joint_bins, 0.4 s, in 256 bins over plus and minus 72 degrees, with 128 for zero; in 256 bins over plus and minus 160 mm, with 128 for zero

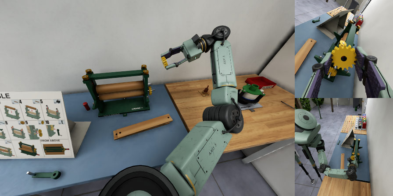R joints 65 88 -48 59 -38 114 -95, 695 -196 304, 0 93 -37, 84 20 51, 47. Torso joints 599. Base. Camera 238 -15 514, 72 -13 -68, -18 -98 0

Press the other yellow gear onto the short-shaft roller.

129 127 104 112 149 127 132 81 128 128 128 128
